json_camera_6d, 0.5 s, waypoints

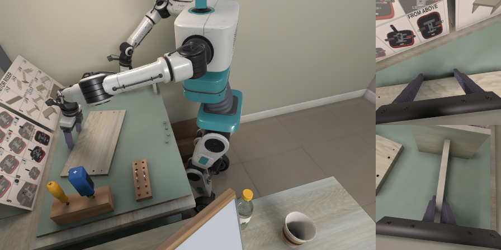R -415 -225 1321, -30 75 59, -27 -66 70, 16. L -551 63 1035, -24 71 67, -3 -69 72, 100. Base. Camera 1534, -4 -72 -69
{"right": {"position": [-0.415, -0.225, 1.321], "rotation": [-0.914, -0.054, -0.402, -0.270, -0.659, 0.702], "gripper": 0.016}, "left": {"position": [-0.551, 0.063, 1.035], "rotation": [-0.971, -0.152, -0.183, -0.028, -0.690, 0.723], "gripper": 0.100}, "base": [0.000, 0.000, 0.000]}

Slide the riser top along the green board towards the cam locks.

{"right": {"position": [-0.415, -0.224, 1.322], "rotation": [-0.914, -0.056, -0.401, -0.269, -0.657, 0.704], "gripper": 0.000}, "left": {"position": [-0.509, 0.063, 1.035], "rotation": [-0.974, -0.154, -0.164, -0.013, -0.689, 0.724], "gripper": 0.100}, "base": [0.000, 0.000, 0.000]}
